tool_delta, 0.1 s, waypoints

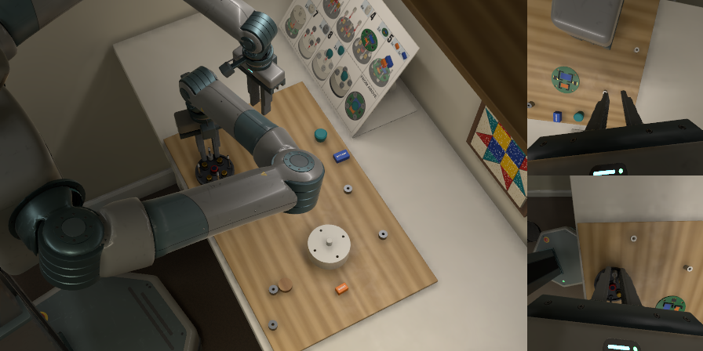R -170 1497 968, 0 100 -1, 95 1 30, 21. L -43 1437 1068, 0 100 0, -69 0 73, 28. Base. Camera 1534, -2 86 52, 100 2 0

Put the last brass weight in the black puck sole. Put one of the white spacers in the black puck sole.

R500500500500500500496 L500500500500500499500 B500500500
